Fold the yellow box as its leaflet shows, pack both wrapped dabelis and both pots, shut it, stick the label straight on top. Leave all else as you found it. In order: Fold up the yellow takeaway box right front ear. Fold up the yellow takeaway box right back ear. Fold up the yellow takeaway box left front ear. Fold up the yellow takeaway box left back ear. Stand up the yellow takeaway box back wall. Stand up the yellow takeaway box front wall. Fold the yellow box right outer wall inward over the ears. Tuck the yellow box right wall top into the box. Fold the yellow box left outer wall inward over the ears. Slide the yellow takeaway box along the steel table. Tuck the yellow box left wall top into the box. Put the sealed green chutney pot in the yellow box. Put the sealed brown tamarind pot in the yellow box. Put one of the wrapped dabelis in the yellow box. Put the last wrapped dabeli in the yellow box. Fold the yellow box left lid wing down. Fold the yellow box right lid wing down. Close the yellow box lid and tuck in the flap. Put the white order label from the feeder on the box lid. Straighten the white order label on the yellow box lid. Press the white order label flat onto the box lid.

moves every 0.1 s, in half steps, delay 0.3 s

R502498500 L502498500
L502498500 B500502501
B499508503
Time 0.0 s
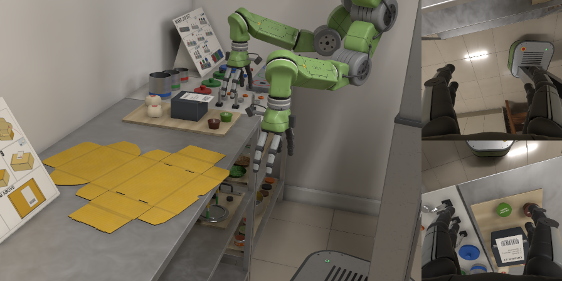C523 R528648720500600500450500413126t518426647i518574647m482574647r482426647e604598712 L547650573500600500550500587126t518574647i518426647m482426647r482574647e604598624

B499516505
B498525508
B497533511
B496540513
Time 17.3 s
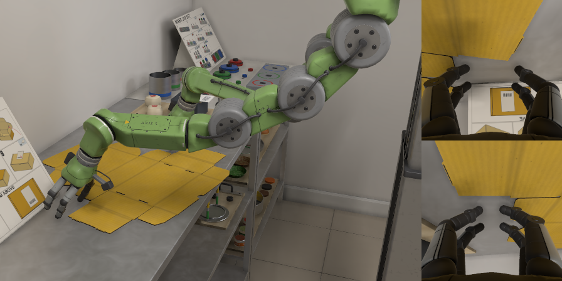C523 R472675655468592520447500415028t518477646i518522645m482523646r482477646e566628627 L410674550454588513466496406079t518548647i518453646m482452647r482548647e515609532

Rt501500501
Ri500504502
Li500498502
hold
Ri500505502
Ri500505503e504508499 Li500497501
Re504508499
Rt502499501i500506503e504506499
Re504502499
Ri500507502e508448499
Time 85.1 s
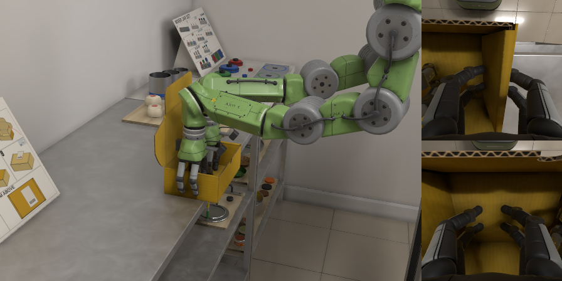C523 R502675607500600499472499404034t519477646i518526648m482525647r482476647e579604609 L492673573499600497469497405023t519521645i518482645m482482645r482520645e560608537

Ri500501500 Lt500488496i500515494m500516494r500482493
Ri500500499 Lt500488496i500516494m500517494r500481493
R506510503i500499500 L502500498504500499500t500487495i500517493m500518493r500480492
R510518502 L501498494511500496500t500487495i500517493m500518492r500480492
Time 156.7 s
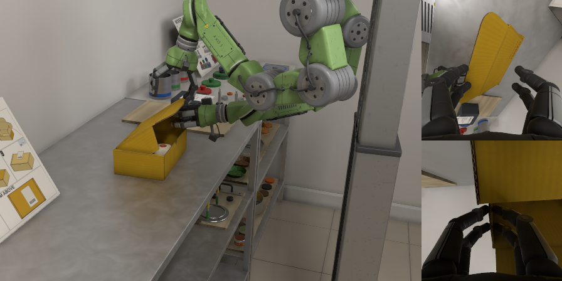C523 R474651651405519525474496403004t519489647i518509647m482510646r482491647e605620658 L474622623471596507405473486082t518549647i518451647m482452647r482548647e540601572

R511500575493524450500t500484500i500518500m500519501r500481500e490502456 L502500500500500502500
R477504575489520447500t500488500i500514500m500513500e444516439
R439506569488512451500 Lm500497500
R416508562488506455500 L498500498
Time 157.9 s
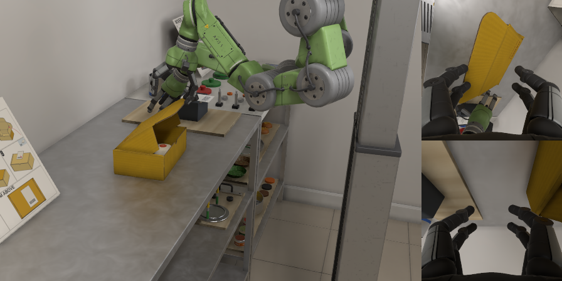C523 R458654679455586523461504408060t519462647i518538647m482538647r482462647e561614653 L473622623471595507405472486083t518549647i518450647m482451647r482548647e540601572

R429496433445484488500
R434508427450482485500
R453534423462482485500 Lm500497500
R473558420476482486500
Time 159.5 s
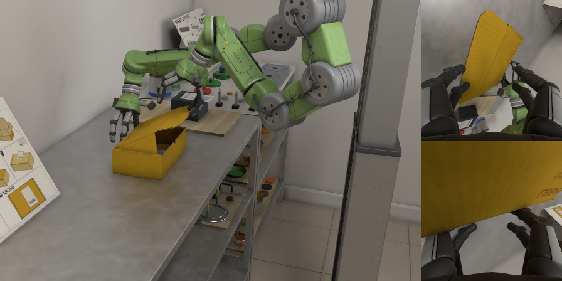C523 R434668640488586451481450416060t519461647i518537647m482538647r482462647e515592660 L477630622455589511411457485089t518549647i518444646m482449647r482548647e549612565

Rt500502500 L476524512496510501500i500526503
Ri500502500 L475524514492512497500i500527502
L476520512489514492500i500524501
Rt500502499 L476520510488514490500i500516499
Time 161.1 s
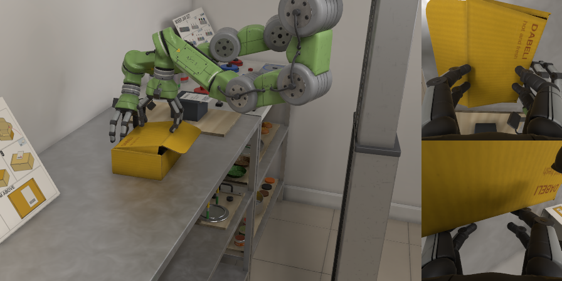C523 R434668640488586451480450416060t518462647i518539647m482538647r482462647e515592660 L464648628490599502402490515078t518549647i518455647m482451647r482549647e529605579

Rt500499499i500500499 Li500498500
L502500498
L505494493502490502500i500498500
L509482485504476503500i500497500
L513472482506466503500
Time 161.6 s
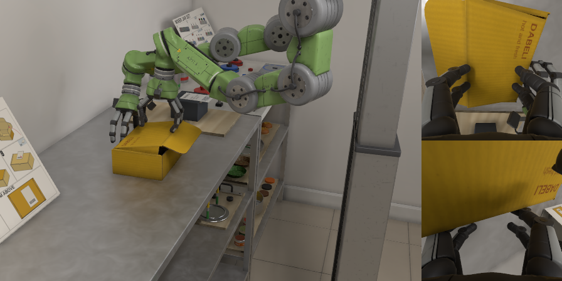C523 R434668640488586451480450416061t518462647i518539647m482538647r482462647e515592660 L464648628489599503402489515079t518549647i518454647m482451647r482549647e529605579

Ri500499500 L514466480508464503500
L513458482506472509500
Ri500499501 L512446490505486515500
Rt501501501 L513438496505496519500
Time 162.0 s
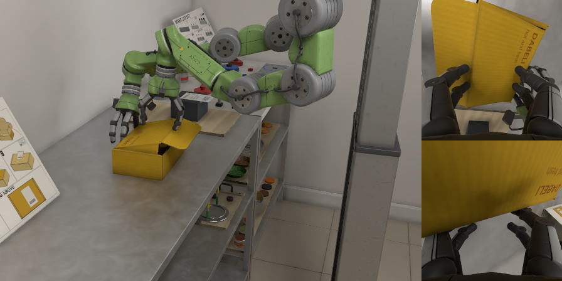C523 R434668640489586451480450416061t518461646i518539646m482538647r482462647e515593660 L465645626487599503401487500081t518549647i518452647m482451647r482549647e531605577

Rt500501501 L513436496505500519500
L515438495504500521500
L521440496504500523500
L528444493506500525500
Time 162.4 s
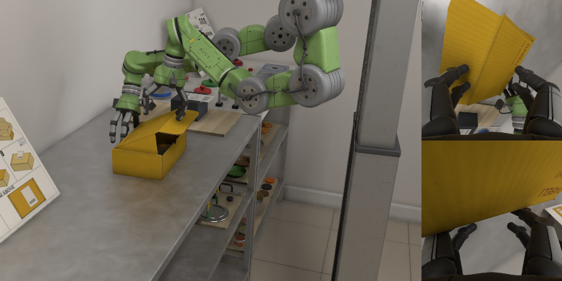C523 R434668640488586451480450416061t518461646i518538647m482538647r482462647e515592660 L468635624477597506403478487082t518549647i518451647m482451647r482549647e536604574

L536448490507500528500
L530464491504500521500
Ri500499499 L517482495
L504496499500500502500
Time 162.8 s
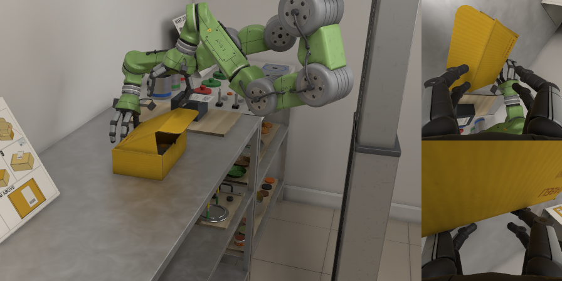C523 R434668640488586451480450416060t518462647i518538647m482538647r482462647e515592660 L471622623461592509408463486082t518549647i518451647m482451647r482549647e542605571

L500500500
hold
L517514497503500509500
Ri500501500 L538536490506500521500
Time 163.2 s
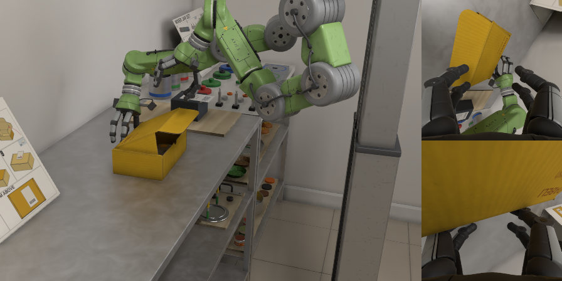C523 R434668640488586451480450416059t518462647i518537646m482538647r482462647e515592660 L475617622453587511412455485082t518549647i518451647m482451647r482549647e546607568

L553550485507500530500
L556552483509500532500
L539546488508500526500
L513536496505502517500
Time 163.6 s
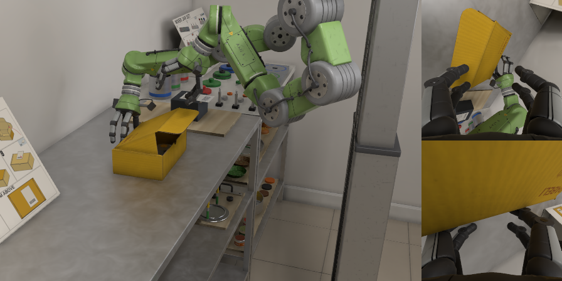C523 R434668640489586451480450416059t518462647i518537646m482538647r482462647e515593660 L477621622447584513415449484082t518549647i518451647m482451647r482549647e551611564

Ri500500501 L494528501502502511500
L489524504501500506500
L489516504
L489504504
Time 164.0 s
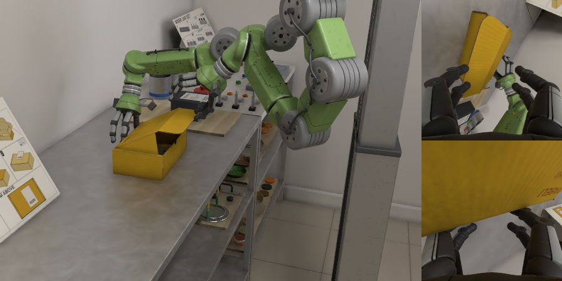C523 R434668639488587451480450416059t518462647i518538646m482538647r482462647e515592660 L484629620433572517426435481082t518549647i518451647m482451647r482549647e561618550

L485498503500500498500
Rt500500499i500500499 L483496503i500502500
L483498503
L485502505501500504500i500504501
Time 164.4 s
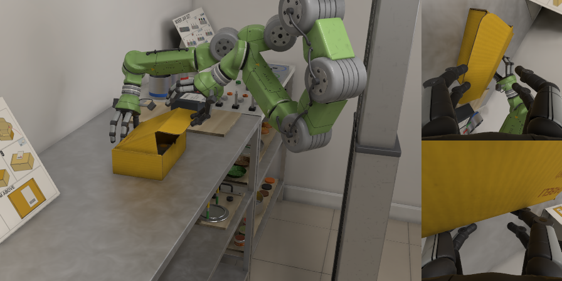C523 R434668640488586451480450416060t518462647i518538647m482538647r482462647e515592660 L482633620431570517428434481084t518549647i518449646m482451647r482549647e562619549

Ri500501500 L487508506502500513500i500505501
L489512502505500519500i500506501
L494514501506500523500i500507501
Rt500499500i500502500 L496518501508498526500i500508501
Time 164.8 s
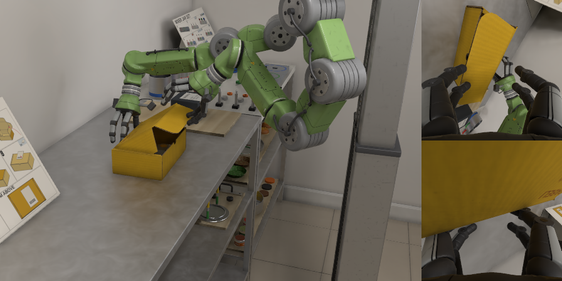C523 R434668640488586451480450416059t518462646i518537646m482538647r482462647e515592660 L478633621431571517427434481085t518549647i518447646m482451647r482549647e561619551

L498518502507498528500
L498516502507500528500i500508500
Rt501500501 L496514501505500527500i500507500
L496514501505500527500
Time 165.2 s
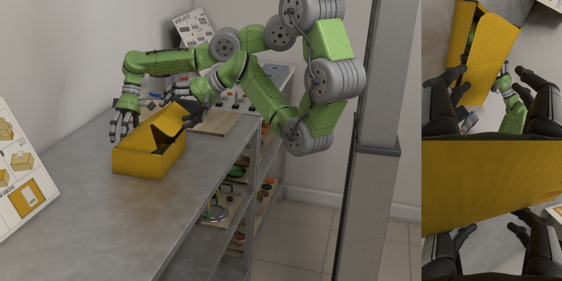C523 R434668640488586451480450416059t518462646i518537646m482538647r482462647e515592660 L477635622422560519437425478084t518549647i518449647m482451646r482549647e563621547

L494516501507500528500
L492516501508500526500
L487512504498502512500m500497500
Ri500502501 L480506509486504489500m500497501
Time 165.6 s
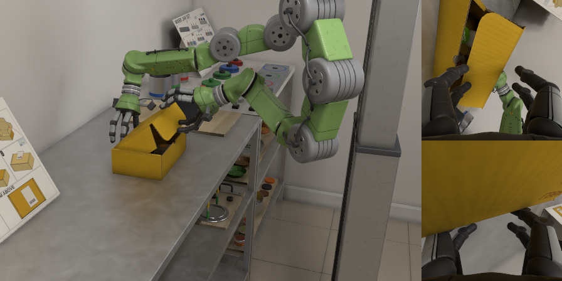C523 R434668640488586451480450416060t519462647i518538646m482538647r482462647e515592660 L475638622413544521452416475081t518549647i518452647m482452646r482549647e565623541

Rt499500500 L478502510480506474500i500503500m500496501
L478504510478506466500i500499500
L480504511478506464500i500496500
Rt500501499 L482504511480508464500
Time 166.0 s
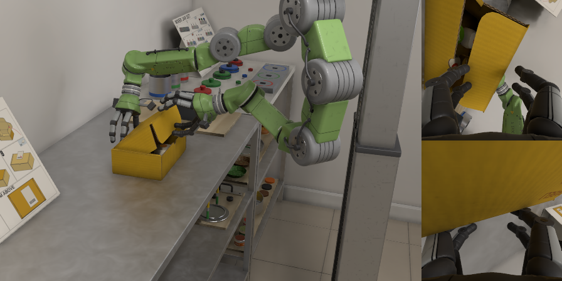C523 R434668640488587451480450416060t519462647i518538647m482538647r482462647e515592660 L473640623410538522457413477079t518549647i518454647m482452646r482549647e565624542

Ri500501500 L484504509482508462500
L484504509482508462500m500501500
Ri500501499 L484504509482506462500i500499500
Rt500499500 L486506508484506463500m500502500
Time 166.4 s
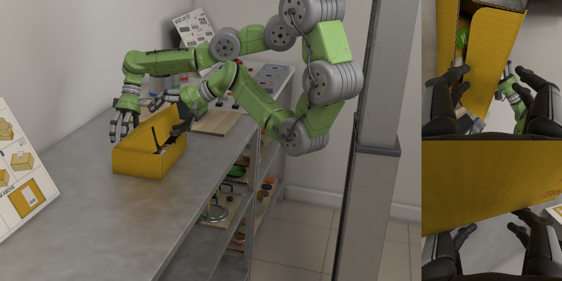C523 R434668640488586451480450416060t518462647i518539647m482538647r482462647e515592660 L469642625424562519436424492080t518549647i518453647m482449647r482549647e560622552

L489506506485506461500m500503500
L491506506487506459500
Ri500501500 L489506506487506459500m500503500
L489506506487506459500m500504500
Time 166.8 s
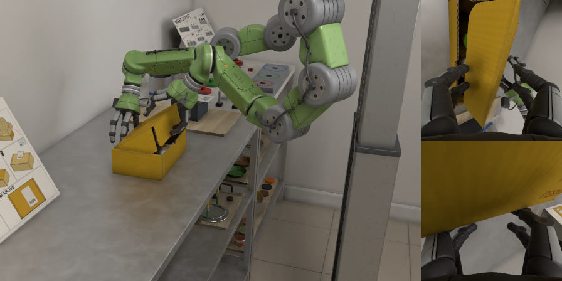C523 R434668640488586451480450416060t518463646i518538646m482538647r482462647e515592660 L466644627444582514418443503081t518549647i518451647m482448647r482549647e550618564

L489506506487506461500
L489506506488506461500m500505500
Rt501499501 L493502505491504470500m500506500
L496498501497502485500
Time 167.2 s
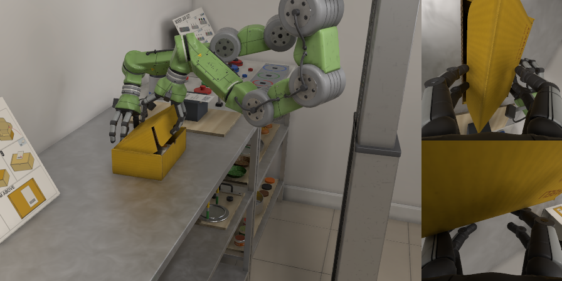C523 R434668640488587451480450416060t518462646i518538646m482538647r482462647e515592660 L464647628471595508405470511082t518549647i518451647m482448646r482549647e537611574

Lm500507500
Ri500500501 L502496498
Lm500507501
L502504498501500504500m500507501
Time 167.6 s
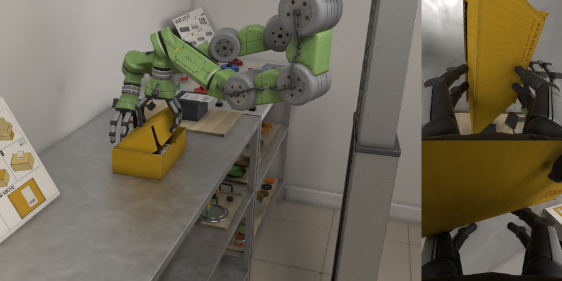C523 R434668640489587451480450416061t519462647i518539646m482538647r482462647e515592660 L463648628491600502402491515082t518549647i518451647m482449646r482549647e527603580

Re498496502 L504516499502502511500m500508501e514530490
Rt499501500 L509526495504502513500
L513526494503502509500
Rt500501499 L516524493500502500500
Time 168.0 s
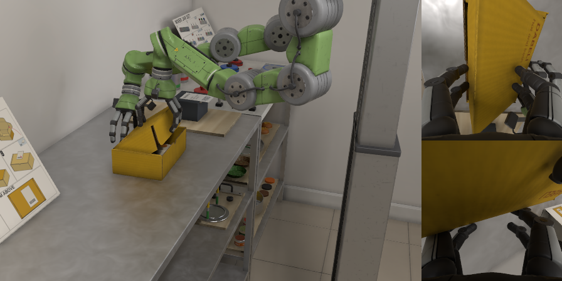C523 R434668640488586451480450416061t519461647i518539647m482538647r482462647e515592660 L463648628490599502402490515082t518549647i518451647m482449646r482549647e528604579

Ri500499499 L517526493496500487500
L515526495494500477500m500507500
L509526495493500470500
L507522497494500475500t501496501r500496501
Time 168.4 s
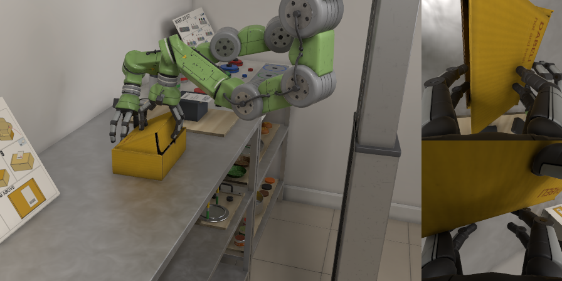C523 R434668640488586451480450416061t518462647i518539647m482538647r482462647e515592660 L465653628484599504403484517084t518551646i518451647m482451647r482550646e532609577

hold
Lt501497500m500502500r500494501
Lt500498500m500499500
Rm500499500r500501500 Lr500493501
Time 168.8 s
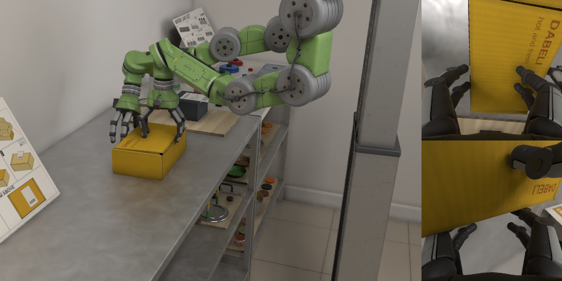C523 R434668640488586451480450416060t519462646i518538646m482538647r482462647e515592660 L467656627499600501401499517083t518550647i518451647m482454647r482553646e527606579

R493476515t500506500i500494500m500494500r500506500 L498482489499494496500m500497500r500492501
R480440543500502500500t500511500i500488500m500488500r500512500 L488444478499486496500m500496500r500491501
R490420567501502504500t500512500i500488500m500488500r500512500e501478529 L468428460503474496500t500501500r500497501
R523426577505502509500t500510500i500489500m500489500r500510500 L449448442505460497500t500502500r500502500
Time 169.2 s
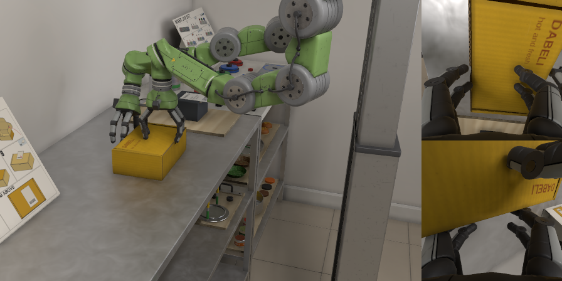C523 R434668640489586451480450416059t519463646i518538646m482538647r482463647e515592660 L467657627500600501401500516081t519547647i518451647m482455647r482552646e527606580

R555440579508502514500t500505499i500492498m500492498r500508498 L439472428505450497500r500504500
R571446580509500518500t500501500i500499500m500498500r500502500 L438480424505448497500
R575452580505502519500t500501500i500499500m500498500r500502500 L436480424504448499500
R571456582500508520500t500506499i500492499m500491498r500509498 L436480424504448499500
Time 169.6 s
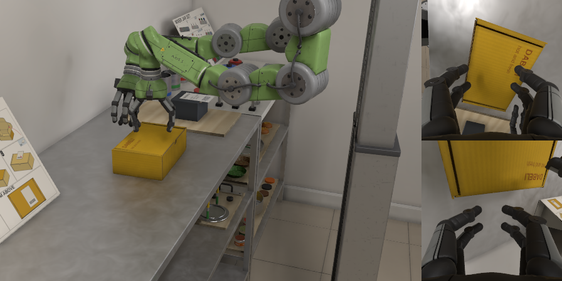C523 R434654654484587453481451415032t519476646i518524646m482524647r482476647e518590665 L459646618502600503400503494082t519548647i518451647m482451647r482547647e523599577

R551466580490518521500t500501501i500499501m500499501r500500501 L436482426504448499500e460488475
R528478572478528521500t500503499i500495499m500495499r500505499e552520525 L434482425504446499500
R509490563468536519500t500498501i500503501m500504501r500496501e539518523 L434482425504446499500
R499494555466540518500e533518520 L434480425506448501500
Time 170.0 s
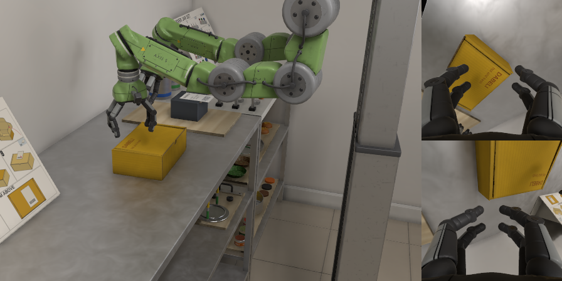C523 R448644671469585457484450415023t519480646i518519645m482518645r482482645e536597668 L446642602503600507410506457082t519549647i518451647m482451647r482549647e516595571

R495500550464540518500e530522515 L438484426506448501500
R494496548466540518500t500499500 L438482426504448499500
R496496546466540518500 L453484443502460498500
R494498546466540518500 L479492472
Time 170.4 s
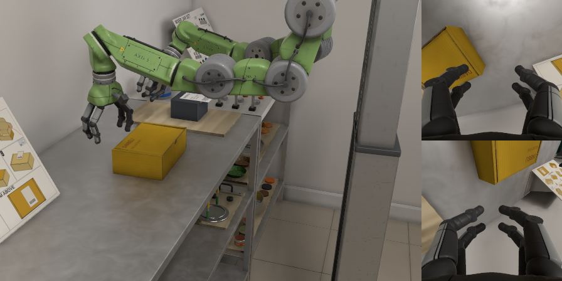C523 R448642684447569451472431433026t519479647i518521646m482521646r482479646e546602672 L431639587500599512432509427082t519549647i518451647m482451647r482549647e507591565

R494498546464540520500 L499498494500496502500
R494496546466540520500
R494498546466540518500
R492498543466538518500 L502498500
